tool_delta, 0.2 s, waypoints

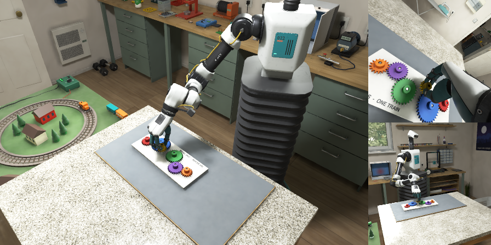R -104 786 837, 0 100 -1, -73 -1 -69, 14, tips 15 30 124, 24 59 125, 5 60 125, -10 42 56, -22 42 51. Base. Camera 869, -1 62 78, 100 2 0

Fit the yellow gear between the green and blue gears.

R500500501500500500487t501512497i499494498m500493497r501499501l501498501 B501500500
